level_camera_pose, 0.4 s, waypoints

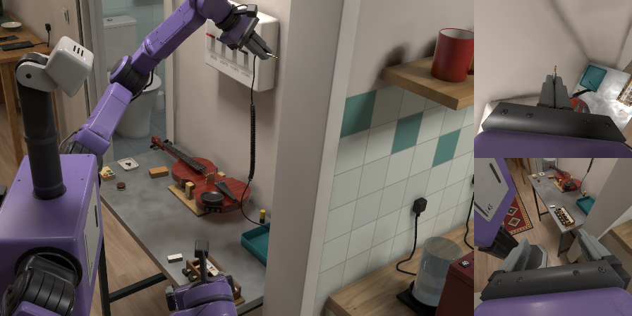R -45 755 817, -15 54 83, 95 -16 27, 94. L 94 469 1398, 72 68 17, -47 64 -61, 7. Base. Camera 1123, 2 49 87, 100 -5 0
R489689454485554583595484527094 L523617600572568517453564439007 B500500500

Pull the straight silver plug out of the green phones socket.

R489689454485554583595484528094 L544617591574567502437570466000
